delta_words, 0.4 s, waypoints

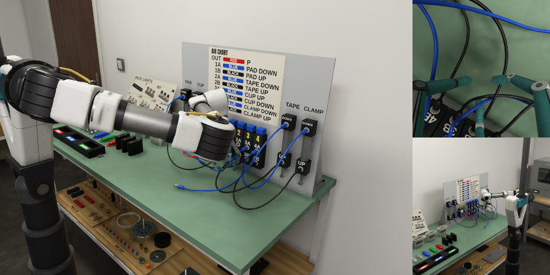R 98 584 1097, 20 97 11, -73 7 68, 43, tips 0 -26 199, 24 14 199, -28 12 200. Base. Camera 668, 1 38 92, 100 -1 0

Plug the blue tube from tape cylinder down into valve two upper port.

R left 6 up 9 near 5 tipaway 0 close 15t500500501i500500500m510502498 B500500500
